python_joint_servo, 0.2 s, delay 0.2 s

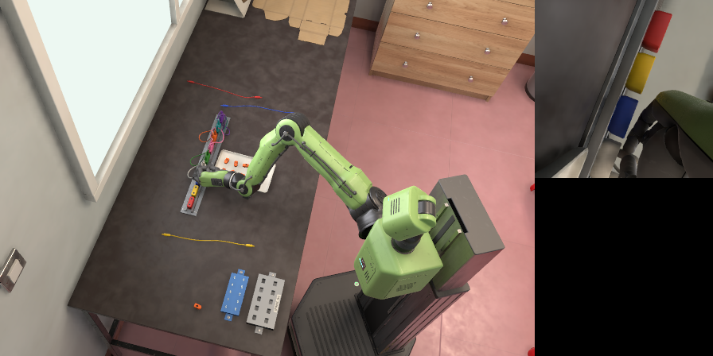R joints -56 126 104 -65 72, 529 -569 45, 18 -93 -31, 98 19 -2, 0, tips 15 43 105, 18 61 109, 6 45 63, -10 43 56. Torso joints 498. Base. Camera 674 492 1669, -19 -50 -84, -97 24 7
arm.servo_j([-0.970, 2.199, 1.812, -1.129, 1.257])
arm.gripper.move(0.000)
arm.move_thumb(0.015, 0.043, 0.105)
arm.move_index(0.018, 0.061, 0.109)
arm.move_middle(0.006, 0.045, 0.063)
arm.move_ring(-0.010, 0.043, 0.056)
torso.move(0.498)
base.move(0.000, 0.000, 0.000)

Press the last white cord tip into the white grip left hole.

arm.servo_j([-0.970, 2.196, 1.816, -1.130, 1.251])
arm.gripper.move(0.007)
arm.move_thumb(0.016, 0.030, 0.108)
arm.move_index(0.018, 0.069, 0.108)
arm.move_middle(0.006, 0.044, 0.068)
arm.move_ring(-0.010, 0.041, 0.060)
base.move(0.000, 0.000, -0.001)
